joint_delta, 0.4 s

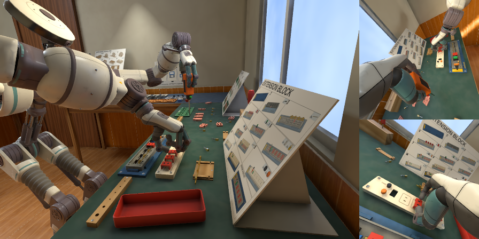R joints -36 140 61 118 51 -61 89, 744 -79 32, 5 1 -100, 100 8 5, 12, tips 24 34 134, 26 78 136, 9 56 79. L joints 110 64 -49 108 96 -81 -7, 703 288 241, -1 0 -100, -64 77 1, 36, tips 22 -29 153, 30 -85 154, 6 -86 154. Torso joints 277. Base. Camera 975 -629 329, -32 90 -28, 95 32 -6

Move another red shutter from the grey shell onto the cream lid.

R510499502504510496497506t500495500i499506500m500499506 L501500500500500499501485t503469491i499519495m501511496 B500500500
